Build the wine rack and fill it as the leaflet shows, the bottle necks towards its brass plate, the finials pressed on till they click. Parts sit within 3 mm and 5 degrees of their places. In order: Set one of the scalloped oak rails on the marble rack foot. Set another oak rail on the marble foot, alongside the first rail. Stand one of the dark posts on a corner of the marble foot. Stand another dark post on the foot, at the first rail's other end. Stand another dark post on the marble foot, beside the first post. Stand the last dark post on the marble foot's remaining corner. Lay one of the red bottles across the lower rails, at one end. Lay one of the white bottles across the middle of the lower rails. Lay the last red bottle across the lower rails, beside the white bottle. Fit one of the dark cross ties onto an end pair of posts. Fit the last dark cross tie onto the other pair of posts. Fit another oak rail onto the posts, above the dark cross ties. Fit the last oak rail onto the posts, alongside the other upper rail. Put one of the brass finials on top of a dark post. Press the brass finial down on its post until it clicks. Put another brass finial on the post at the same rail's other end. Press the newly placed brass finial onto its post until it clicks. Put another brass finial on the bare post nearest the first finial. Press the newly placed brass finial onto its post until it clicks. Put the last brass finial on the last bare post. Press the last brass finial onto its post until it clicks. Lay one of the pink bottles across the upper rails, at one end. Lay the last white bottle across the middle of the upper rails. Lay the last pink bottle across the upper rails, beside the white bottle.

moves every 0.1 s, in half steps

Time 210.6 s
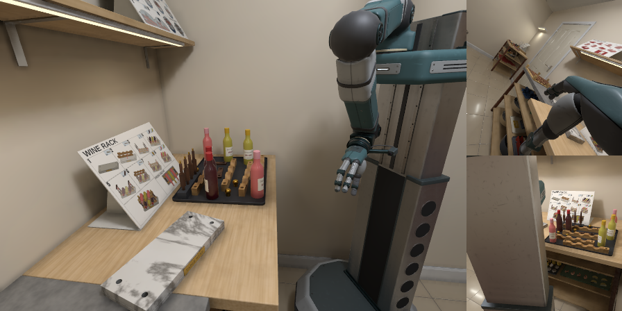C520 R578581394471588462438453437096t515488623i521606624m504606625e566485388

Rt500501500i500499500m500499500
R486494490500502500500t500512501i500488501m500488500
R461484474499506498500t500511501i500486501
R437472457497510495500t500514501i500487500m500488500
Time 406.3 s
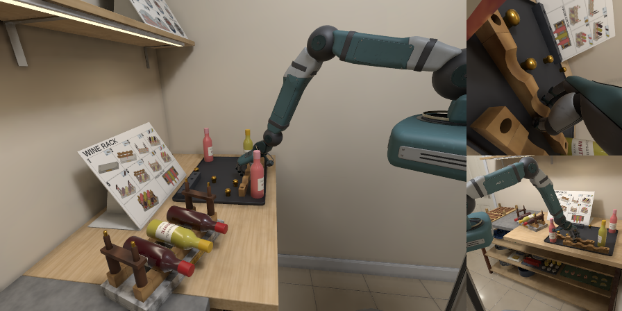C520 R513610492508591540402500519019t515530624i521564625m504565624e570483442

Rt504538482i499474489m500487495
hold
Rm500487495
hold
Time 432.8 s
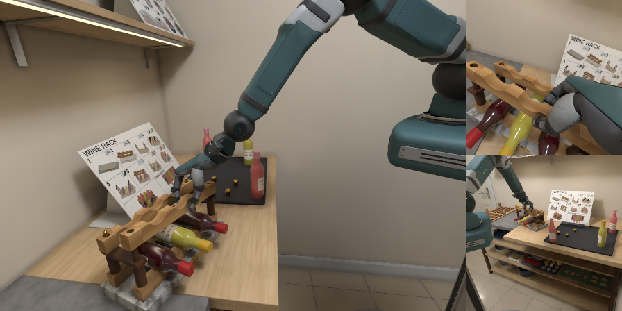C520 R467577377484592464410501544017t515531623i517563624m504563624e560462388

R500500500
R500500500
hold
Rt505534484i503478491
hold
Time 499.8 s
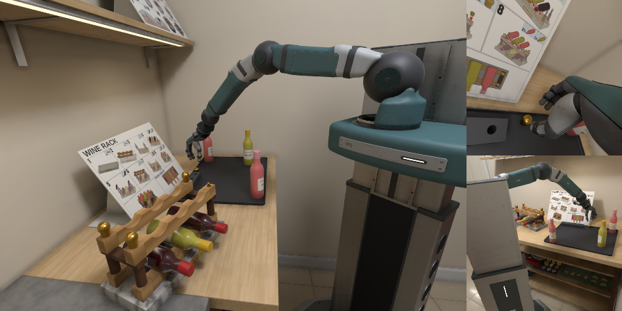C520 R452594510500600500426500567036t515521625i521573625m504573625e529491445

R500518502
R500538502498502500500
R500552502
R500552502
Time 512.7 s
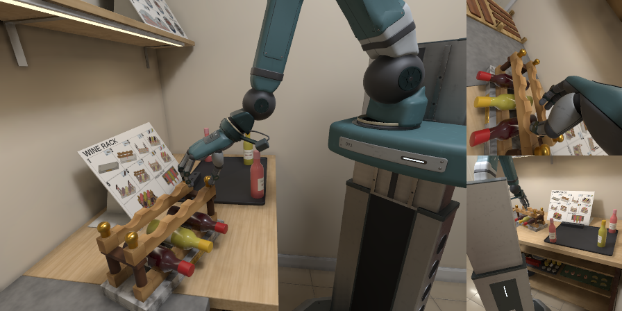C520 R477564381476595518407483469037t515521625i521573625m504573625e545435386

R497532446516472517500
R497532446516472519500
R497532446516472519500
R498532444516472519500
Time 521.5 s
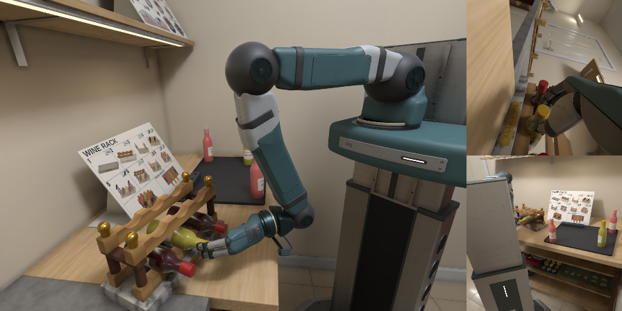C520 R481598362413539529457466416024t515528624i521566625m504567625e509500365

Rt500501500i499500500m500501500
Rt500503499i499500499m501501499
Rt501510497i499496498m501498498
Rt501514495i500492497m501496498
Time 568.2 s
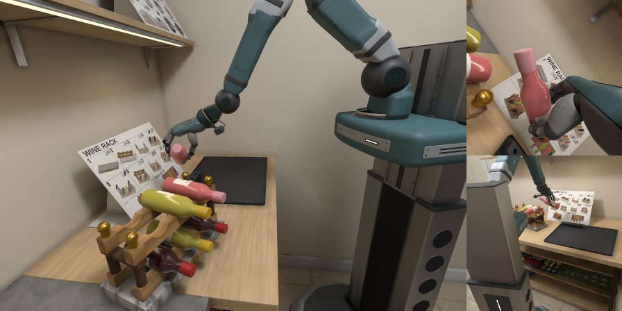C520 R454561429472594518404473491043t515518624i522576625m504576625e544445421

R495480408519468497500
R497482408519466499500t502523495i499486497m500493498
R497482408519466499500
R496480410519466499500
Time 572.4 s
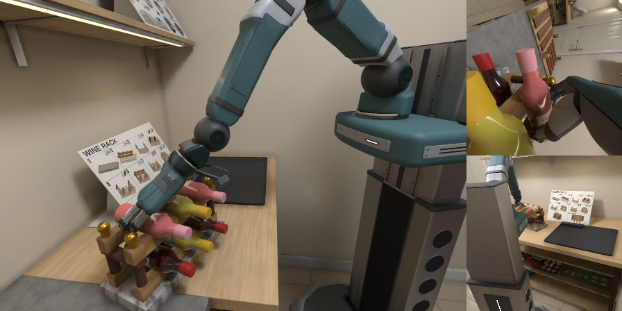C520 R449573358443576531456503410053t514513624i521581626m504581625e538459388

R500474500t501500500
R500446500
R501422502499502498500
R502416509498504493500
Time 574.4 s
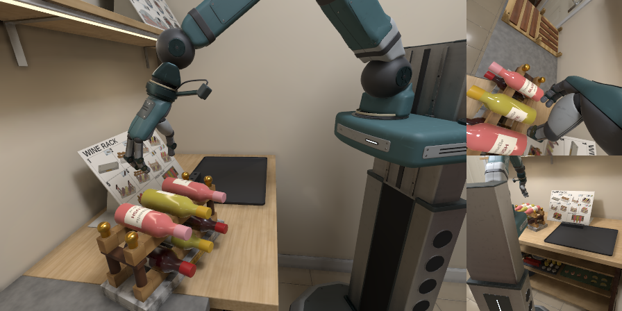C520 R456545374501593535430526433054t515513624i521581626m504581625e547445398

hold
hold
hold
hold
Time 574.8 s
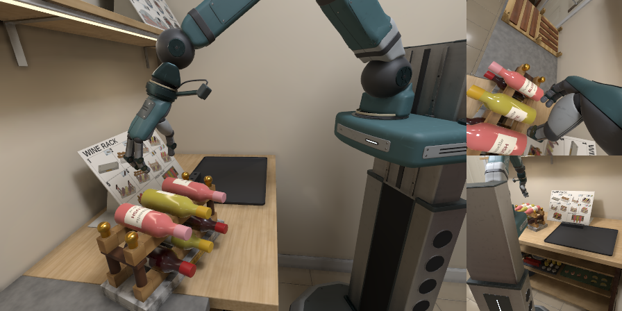C520 R456545374501593536430526433054t515513624i521581626m504581625e547445398

hold
hold
hold
hold
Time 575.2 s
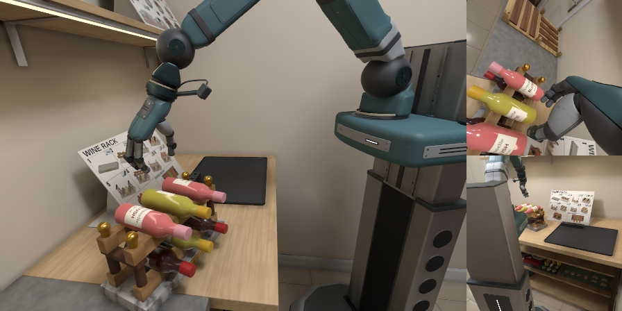C520 R456545374501593536430526433054t515513624i521581626m504581625e547445398

done
